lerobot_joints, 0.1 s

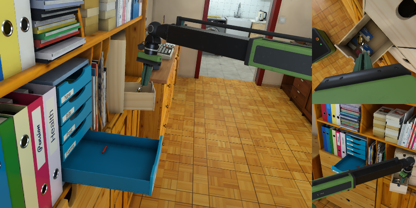R joints 34 352 10 -89 73, 804 -445 1014, 11 14 -98, 95 -29 6, 6. Torso joints 766. Camera 609 831 1461, 9 -91 -39, -99 -14 8
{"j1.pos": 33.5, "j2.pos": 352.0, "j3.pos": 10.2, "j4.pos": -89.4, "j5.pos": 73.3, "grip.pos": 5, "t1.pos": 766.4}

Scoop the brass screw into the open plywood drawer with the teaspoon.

{"j1.pos": 29.6, "j2.pos": 320.5, "j3.pos": -2.1, "j4.pos": -81.7, "j5.pos": 73.1, "grip.pos": 3, "t1.pos": 766.2}
